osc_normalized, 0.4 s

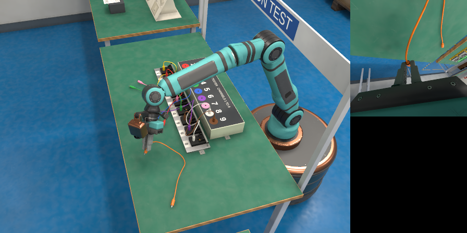R 905 334 907, 23 53 -82, -75 63 20, 11. Base. Camera 925 1175 1962, -11 -68 -72, -99 17 0

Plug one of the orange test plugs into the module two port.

[0.112, -0.639, 0.082, -0.132, 0.276, -0.123, 1.00, 0.000, 0.000, 0.000]
